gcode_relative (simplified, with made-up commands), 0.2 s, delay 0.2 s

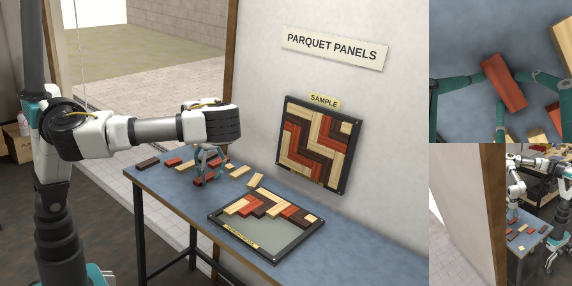R 547 -131 17, 0 0 -100, 77 64 0, 55, tips 0 -34 199, 30 17 199, -29 17 199. Base. Camera -162 -1114 797, 53 71 -46, 81 -58 5

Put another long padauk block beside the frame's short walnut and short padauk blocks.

G91 G1 X0.0 Y0.0 Z0.0 A0.0 B0.0 C0.0 S41.6
M100 (thumb) 0.0 1.9 0.0
M100 (index) -1.7 -0.9 0.1
M100 (middle) 2.0 -1.1 0.0
